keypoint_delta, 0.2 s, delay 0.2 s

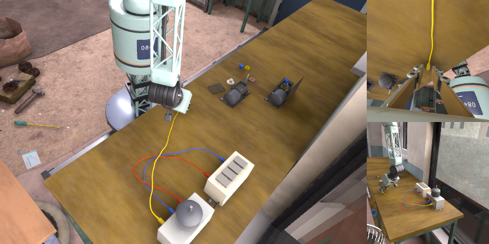R 79 849 807, 22 77 60, -93 -1 36, 28. Base. Camera 885, 8 77 64, 99 -11 0

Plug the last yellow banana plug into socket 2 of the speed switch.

R498506501503501496503502497 B500500500
